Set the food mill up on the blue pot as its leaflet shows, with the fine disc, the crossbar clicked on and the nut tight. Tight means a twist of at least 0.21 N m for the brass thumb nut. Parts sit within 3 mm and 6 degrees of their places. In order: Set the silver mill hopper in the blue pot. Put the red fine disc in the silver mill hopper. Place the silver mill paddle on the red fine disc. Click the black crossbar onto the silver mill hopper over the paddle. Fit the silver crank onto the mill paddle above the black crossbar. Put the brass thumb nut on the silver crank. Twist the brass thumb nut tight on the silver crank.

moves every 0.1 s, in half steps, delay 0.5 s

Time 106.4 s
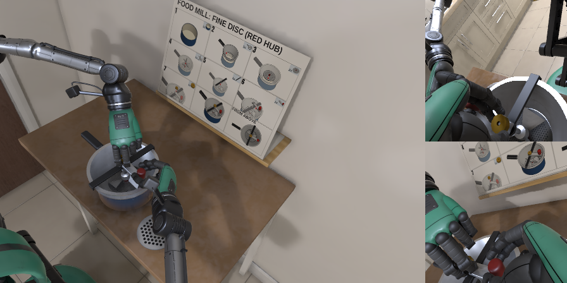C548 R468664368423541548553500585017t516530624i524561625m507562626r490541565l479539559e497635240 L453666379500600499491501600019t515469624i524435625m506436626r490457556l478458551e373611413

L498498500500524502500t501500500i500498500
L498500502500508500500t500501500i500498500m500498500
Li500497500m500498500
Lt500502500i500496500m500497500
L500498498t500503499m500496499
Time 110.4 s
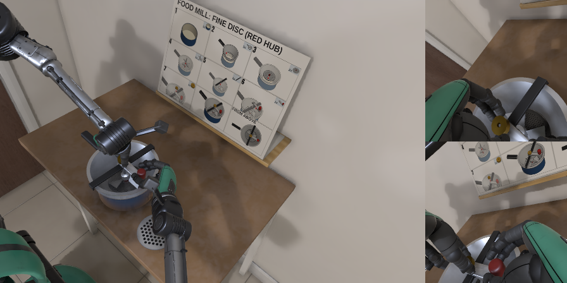C548 R468664368423541548553500585017t515530624i524561625m507562626r490541565l479539559e497635240 L453666379500600499541499409023t515473624i524436626m506435625r490460566l479461560e396588395

L498498502500622498500r500500497l500500498e399494545
L498498502500620500500t500480494r500500497l500500498
L498498502500620498500i499510497l500500498e395514537
L498500502500616498500
L498498502500602498500t498481494r500499498l500499498e432500512
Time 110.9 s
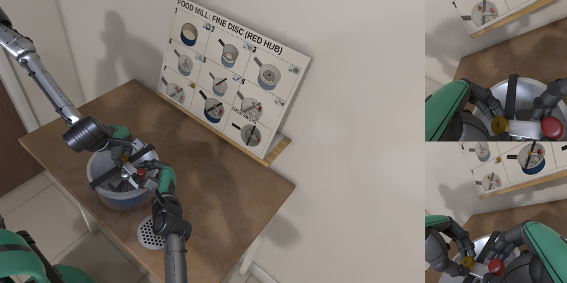C548 R468664368423541548553500585017t515530624i524561625m507562626r490541565l479539559e497635240 L453666378499600499464499407020t516470624i524436625m505436625r490460561l479460555e382585403

L500500504498584498500
L502498504498574498500
L502498504498570498500r499499499l500499499e479536515
L500498504498572498500e487562522
L500500504498572500500
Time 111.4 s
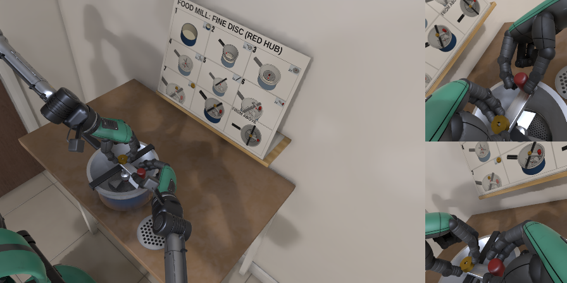C548 R468664368423541548553500585017t516530624i524561625m507562626r490541565l479539559e497635240 L453666378499600500402499481019t517470624i524435625m506436624r490460558l479460552e359586411

L500500502498576500500r500498500
L502500502498586500500
L502500502498598500500
L500500502498610500500e576548494
L500500500498618500500
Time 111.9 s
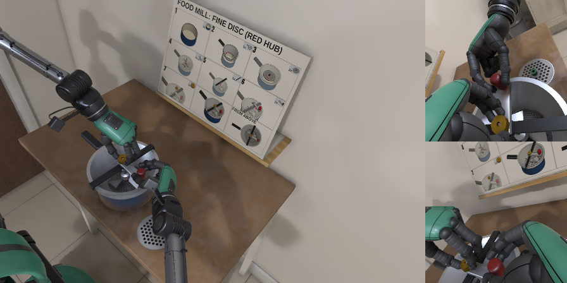C548 R468664368423541548553500585017t516530624i524561625m507562626r490541565l479539559e497635240 L453666379499600500410499543020t516469624i524435625m506435625r490459556l478459551e355596414

L502500500498622502500e607524471
L502500500498622502500
L500500498498620502500e606504451
L500500498500618502500t499485495i498509497m500509497
L500498498500590502500t500493498i499504499m500504499
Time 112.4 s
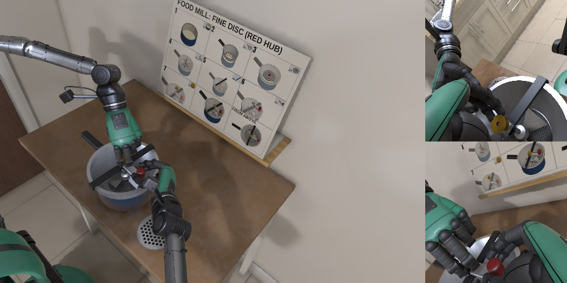C548 R468664368423541548553500585017t516530624i524561625m507562626r490541565l479539559e497635240 L453666379500600500476500597020t515469624i524435625m506435625r490457556l478459551e369609415

L500498498500552502500t501500500i500499500m500499500
L498498500500520500500t501500500i501498500
L498500500502506500500t500501500i500498500m500498500
Lt499501500i500498500m500498500
Lt499503500i500497500m500496500
